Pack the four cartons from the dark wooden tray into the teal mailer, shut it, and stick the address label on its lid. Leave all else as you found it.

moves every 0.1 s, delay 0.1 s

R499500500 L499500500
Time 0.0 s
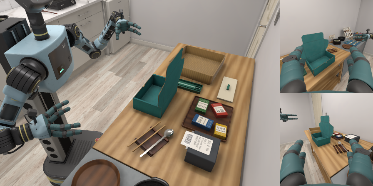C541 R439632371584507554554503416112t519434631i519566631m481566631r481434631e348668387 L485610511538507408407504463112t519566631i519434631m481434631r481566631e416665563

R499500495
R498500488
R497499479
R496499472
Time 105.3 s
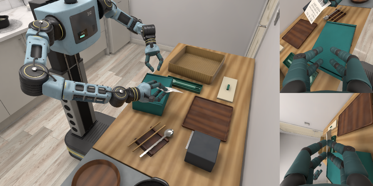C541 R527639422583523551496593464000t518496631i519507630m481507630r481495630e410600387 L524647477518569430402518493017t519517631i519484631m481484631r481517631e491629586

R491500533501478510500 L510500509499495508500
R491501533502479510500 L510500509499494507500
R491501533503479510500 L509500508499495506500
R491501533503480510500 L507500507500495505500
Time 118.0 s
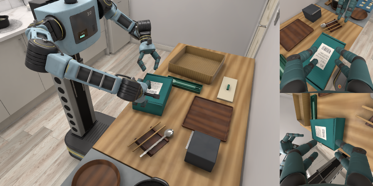C541 R506640414524567571478575437044t518470631i519530631m481530631r481469631e421579391 L515636462514571431402500480045t519531631i519470631m481469631r481531631e495632568

done
